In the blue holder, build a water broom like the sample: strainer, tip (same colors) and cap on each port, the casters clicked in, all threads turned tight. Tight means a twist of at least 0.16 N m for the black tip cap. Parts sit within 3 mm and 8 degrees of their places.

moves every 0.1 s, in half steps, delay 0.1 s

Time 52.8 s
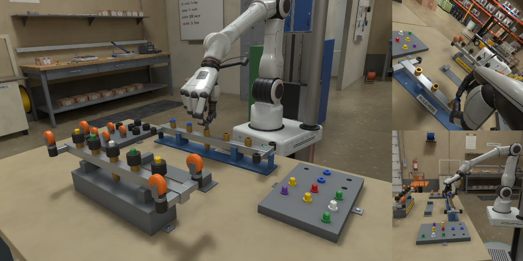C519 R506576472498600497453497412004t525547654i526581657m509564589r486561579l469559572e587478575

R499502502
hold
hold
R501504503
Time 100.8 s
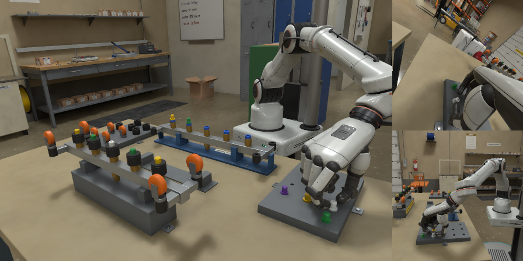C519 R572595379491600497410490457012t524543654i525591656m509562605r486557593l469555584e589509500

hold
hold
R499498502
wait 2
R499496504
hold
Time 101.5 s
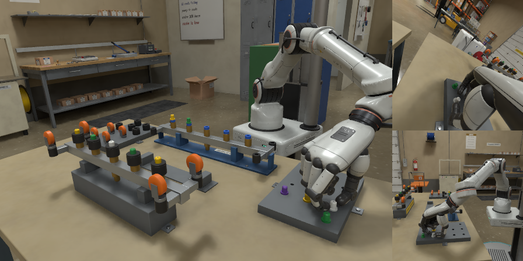C519 R572596379491600497410490457012t524543654i525591656m509562605r486557593l469555584e589509500

hold
hold
Rt500504500i500495500
R499498502
Rt500504500i500495500
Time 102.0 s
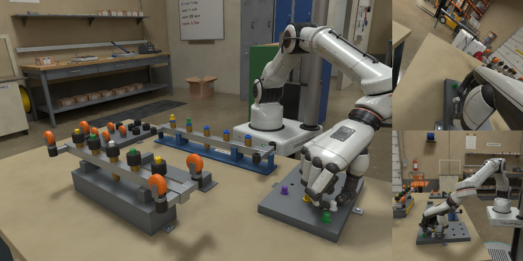C519 R572595379491600497410490457007t524546655i525587657m509562605r486557593l469555584e589509500

Rt500503500i501495500
Ri501495500
Rt500503500i501495500
Rt500503500i500495500
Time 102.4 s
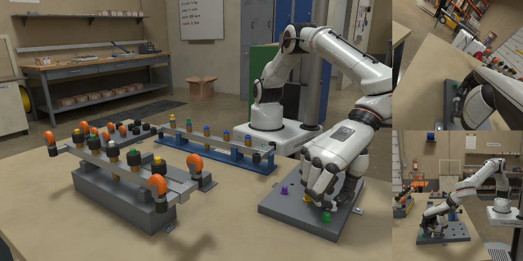C519 R572595379491600497410490457002t524549655i526582657m509562605r486557593l469555584e589509500

Rt500499500i500495500
Rt500501499i500498499
Rt501505497i501496496m500500496r500501497l501501497
Rt501509496i501494495m500499495r500500496l501501496
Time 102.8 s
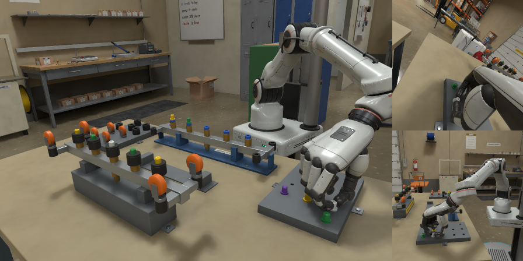C519 R572595379491600497410490457001t524548655i526579657m509562605r486557593l470555584e589509500

Rt501509496i501493496m500500495r500500496
R501486503t501509497i501493497m500500495r500500496l501501496
R501468503m500500496r500500496
R494450513t501508497m500500496r500501496l501501497
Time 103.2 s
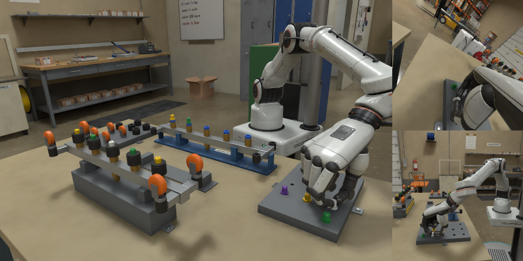C519 R572593379491600496410490457000t525551654i526579656m509562597r486557587l470557578e589508501

R479440531m500500496r499501496l500501497
R462442552m500500496r499501496l500501497
R450450570m500500496r499501496l500501497
R446462579501500498500m500501497l500501497
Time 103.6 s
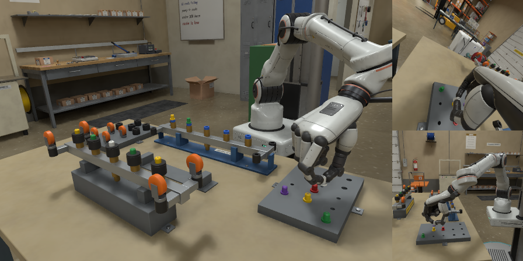C519 R566582387491600496410490457000t525551654i526579656m509562593r486558583l470558575e587501508

R444468583
R440474585m500502498r500502498
R439478587
R440480588
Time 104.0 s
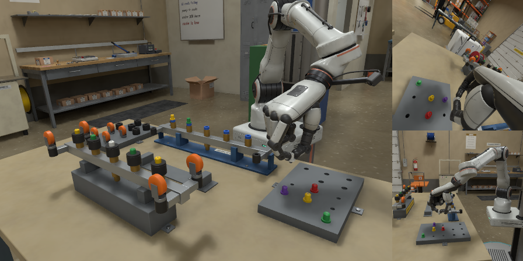C519 R553576405492600496410491457000t525551654i526579656m509564590r486559580l469559573e581488525

R442482586
R439486587
R439488587503502499500
R439488587
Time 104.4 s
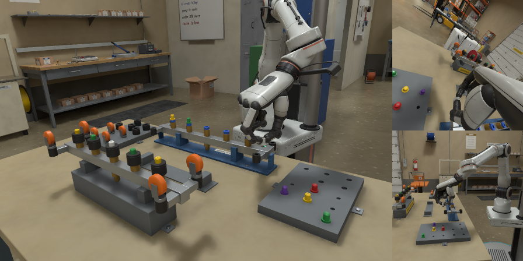C519 R540573423492600496410491457000t525551654i526579656m509564589r486560580l469559572e578481542

R440488585
R439490587
R440492588503500499500
R439494587
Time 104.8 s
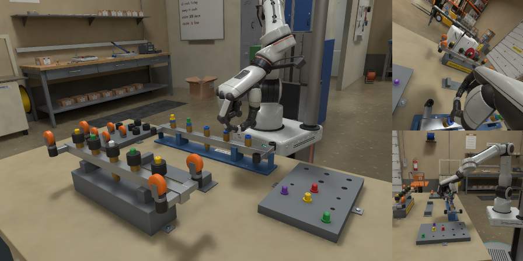C519 R525571444493600497410493457000t525551654i526579656m509564589r486560580l469559572e578478562

R439494587
R439496587
R439498587
R447500578
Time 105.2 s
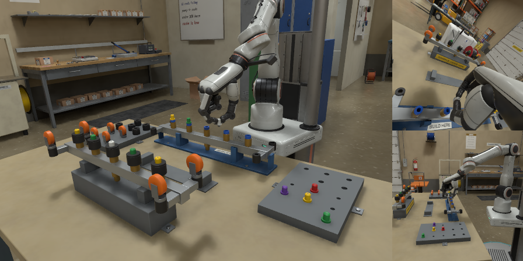C519 R513570461494600497410493456000t525551654i526579656m509564589r486560580l469559572e581478572

R456504564
R471504543
R488502518
hold
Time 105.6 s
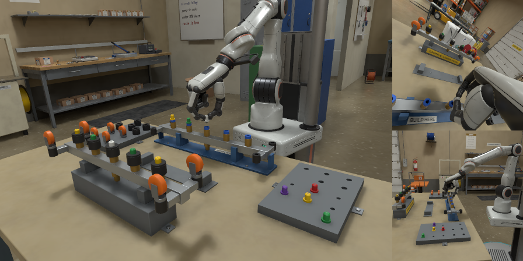C519 R505571473494600497410493457000t525551654i526579656m509564589r486560580l469559572e586478579

hold
hold
hold
R502508501
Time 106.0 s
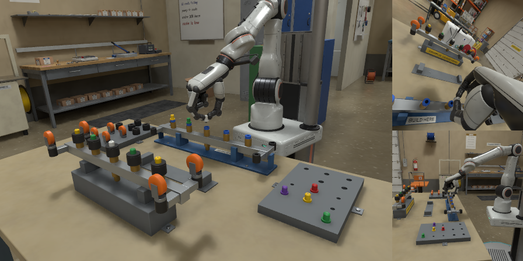C519 R505571472493600498410493457000t525551654i526579656m509564589r486560580l469559572e586478579

R501514503
R501516503
R499512502498500499500
R499510502
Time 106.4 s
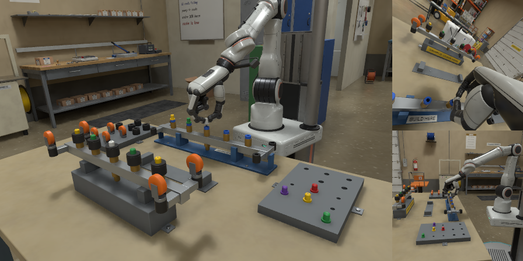C519 R505574473493600498410493457000t525551654i526579656m509564589r486560580l469559572e585478578

R499510502
R500508500
R502508501
hold
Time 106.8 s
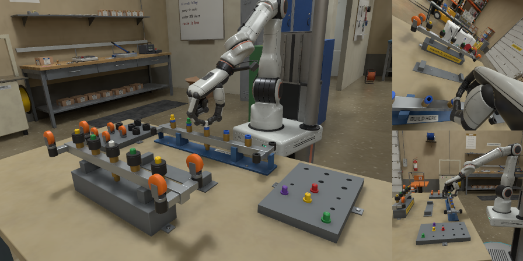C519 R505576472494600498410493457000t525551654i526579656m509564589r486560580l469559572e585478578

hold
R499502502t500506498i501494498r500501500
Rt500502499i500498499
Rt500499500i500501500r500499500
Rt500499500i500501500r500499500
